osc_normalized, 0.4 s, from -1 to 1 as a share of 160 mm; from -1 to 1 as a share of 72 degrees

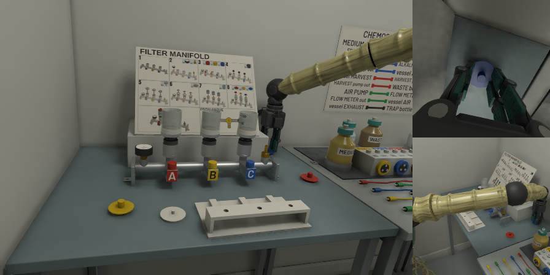R 808 -624 32, 1 0 -100, -48 -88 -1, 34. Camera 227 265 362, 70 -65 -29, -66 -75 8

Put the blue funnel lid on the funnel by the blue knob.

[0.002, 0.002, -0.001, 0.001, 0.001, -0.007, 0.81]
